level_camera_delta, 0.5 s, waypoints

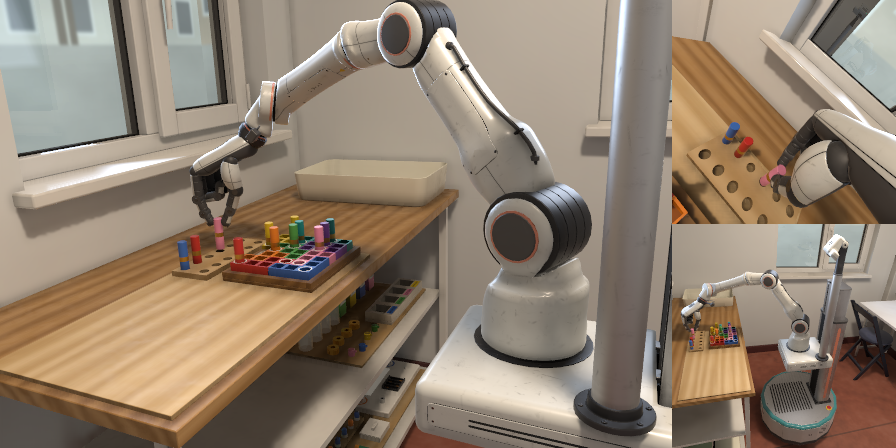R -285 327 1270, -6 100 1, -98 -7 17, 4, tips 21 48 176, 22 83 178, 9 63 95, -14 58 84, -30 58 76. Base. Camera 426, -1 27 96, 100 5 0

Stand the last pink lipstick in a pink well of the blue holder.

R564446439498500493496t502511496i502490497m500501495r499503495l500501497 B500500500
